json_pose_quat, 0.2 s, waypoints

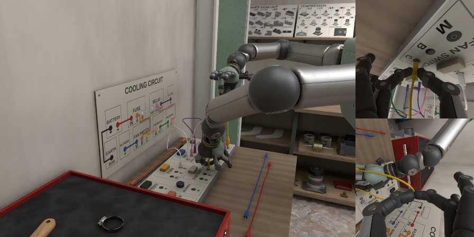R 534 39 328, 10 90 -42, 5 41 91, 0, tips 0 -9 129, 23 77 145, 0 5 132, -23 77 145. L 566 40 61, 15 -56 -82, 91 39 -10, 3, tips 0 12 144, 23 -78 145, 0 -9 146, -23 -79 145. Base. Camera 381 1023 544, 29 -91 -29, -95 -30 1
{"right": {"position": [0.534, 0.039, 0.328], "rotation": [0.028, 0.050, 0.840, 0.539], "gripper": 0.000, "thumb": [0.000, -0.009, 0.129], "index": [0.023, 0.077, 0.145], "middle": [0.000, 0.005, 0.132], "ring": [-0.023, 0.077, 0.145]}, "left": {"position": [0.566, 0.040, 0.061], "rotation": [0.222, 0.511, 0.804, -0.204], "gripper": 0.003, "thumb": [0.000, 0.012, 0.144], "index": [0.023, -0.078, 0.145], "middle": [0.000, -0.009, 0.146], "ring": [-0.023, -0.079, 0.145]}, "base": [0.000, 0.000, 0.000]}

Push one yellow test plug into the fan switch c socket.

{"right": {"position": [0.535, 0.039, 0.323], "thumb": [0.000, -0.001, 0.124], "index": [0.023, 0.078, 0.145], "middle": [0.000, -0.008, 0.122], "ring": [-0.023, 0.078, 0.145]}, "left": {"position": [0.566, 0.041, 0.052], "rotation": [0.221, 0.511, 0.805, -0.204], "gripper": 0.000, "thumb": [0.000, -0.011, 0.132], "middle": [0.000, 0.026, 0.123], "ring": [-0.023, -0.080, 0.144]}}
